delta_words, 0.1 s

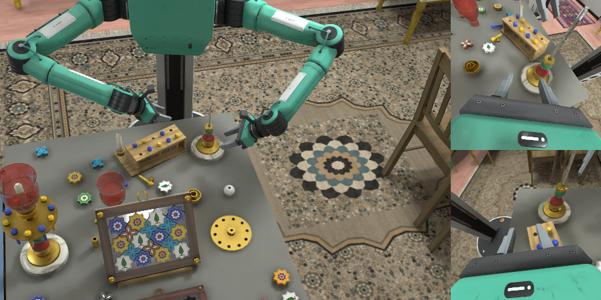R -132 1348 1349, 67 64 39, 51 -1 -86, 46. L 97 1357 1242, -75 64 16, 21 0 98, 56. Base. Camera 2298, 5 75 66, 100 -7 0

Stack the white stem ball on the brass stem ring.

R right 0 L right 15 down 26 near 48 cw 3 open 8 B500500500
